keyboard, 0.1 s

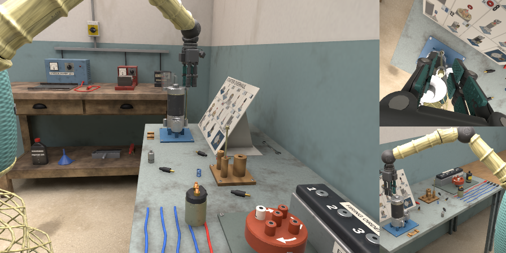R 3 145 1192, 1 100 0, 38 0 -93, 30. Base. Camera 392, 1 29 96, 100 -3 0

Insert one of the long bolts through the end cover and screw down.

> a1 f1 w2 q11
